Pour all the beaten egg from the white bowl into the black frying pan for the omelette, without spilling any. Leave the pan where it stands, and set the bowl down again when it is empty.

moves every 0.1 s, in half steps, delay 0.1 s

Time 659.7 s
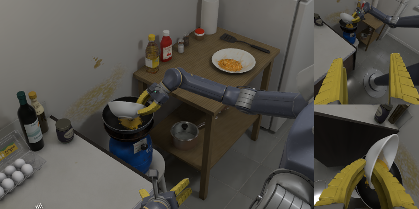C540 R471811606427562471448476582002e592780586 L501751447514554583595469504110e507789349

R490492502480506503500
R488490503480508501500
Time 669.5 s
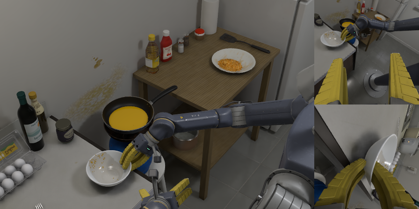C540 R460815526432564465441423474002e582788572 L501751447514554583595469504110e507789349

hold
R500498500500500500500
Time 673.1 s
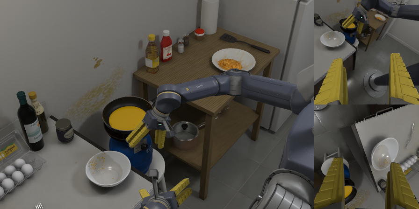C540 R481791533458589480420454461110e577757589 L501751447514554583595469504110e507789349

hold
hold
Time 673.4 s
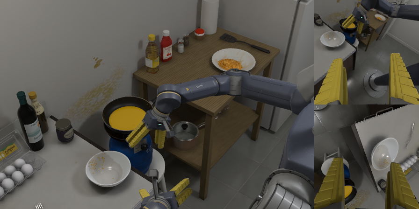C540 R481791533458589480420454461110e577757589 L501751447514554583595469504110e507789349

done
